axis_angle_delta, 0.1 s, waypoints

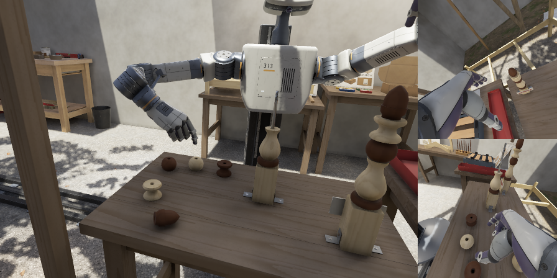R 450 -328 854, -39 23 -89, 49 87 1, 48, tips 15 3 124, 15 90 126, 6 44 74, -10 40 66, -21 40 59. L 588 195 1196, 0 0 -100, -100 0 0, 96, tips 15 12 123, 21 -106 124, 4 -106 125, -13 -107 122, -28 -104 102. Base. Camera 1185 -204 1131, -93 -6 -35, -8 100 4

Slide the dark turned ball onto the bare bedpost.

right position: -2.6 -4.2 -3.1; rotation: -0.08 0.07 0.99 7.0; gripper: 4.8; thumb: 0.0 0.1 0.0; index: 0.0 0.0 0.0; middle: 0.0 0.0 -0.1; ring: 0.0 0.1 0.0; little: 0.0 0.0 0.0
left position: 0.0 0.0 0.0
base: 0.0 0.0 0.0
